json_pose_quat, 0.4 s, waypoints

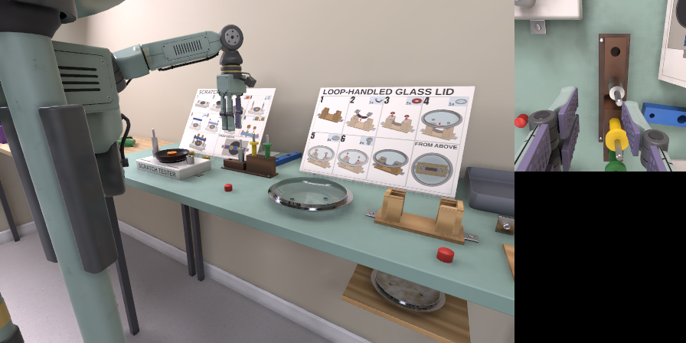R 707 -46 160, -1 0 -100, 97 -25 -1, 38. Base. Camera -67 -414 274, 89 33 -31, 34 -94 -2
{"arm": {"position": [0.707, -0.046, 0.160], "rotation": [0.001, -0.789, -0.614, 0.004], "gripper": 0.038}, "base": [0.000, 0.000, 0.000]}

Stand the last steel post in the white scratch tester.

{"arm": {"position": [0.726, -0.061, 0.091], "rotation": [0.002, -0.791, -0.612, 0.004]}}
